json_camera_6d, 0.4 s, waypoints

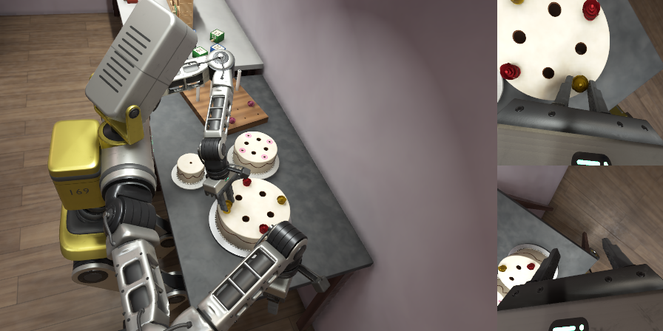R 69 287 827, -1 69 72, -36 67 -65, 80. L -67 117 1134, 16 78 61, -52 59 -62, 29. Base. Camera 1062, 14 -65 -74
{"right": {"position": [0.069, 0.287, 0.827], "rotation": [0.933, 0.265, -0.244, -0.360, 0.669, -0.650], "gripper": 0.080}, "left": {"position": [-0.067, 0.117, 1.134], "rotation": [0.838, 0.221, -0.499, -0.522, 0.590, -0.616], "gripper": 0.029}, "base": [0.000, 0.000, 0.000]}

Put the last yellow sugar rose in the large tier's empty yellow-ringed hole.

{"right": {"position": [0.069, 0.287, 0.828], "rotation": [0.933, 0.265, -0.244, -0.360, 0.669, -0.650], "gripper": 0.080}, "left": {"position": [-0.070, 0.132, 1.150], "rotation": [0.838, 0.220, -0.499, -0.521, 0.591, -0.616], "gripper": 0.027}, "base": [0.000, 0.000, 0.000]}
